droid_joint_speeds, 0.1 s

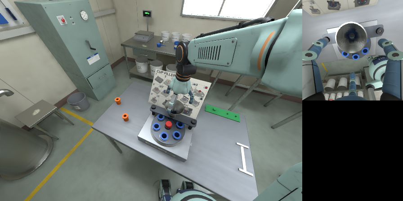R joints -16 4 102 -3 66 168, 407 111 309, 2 0 -100, -87 -49 -1, 135, tips 0 -76 147, 66 38 147, -65 38 147. Torso joints 260. Base. Camera 52 216 706, 66 5 -75, 7 -100 0

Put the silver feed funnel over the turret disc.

[-0.16, -0.24, 0.16, -0.02, 0.09, 0.16, 0.05, 0.000, 0.000, 0.000, 0.000, 0.000, 0.000, 0.000, 0.000, 0.000, 0.000, 0.000, 0.000, 0.00]
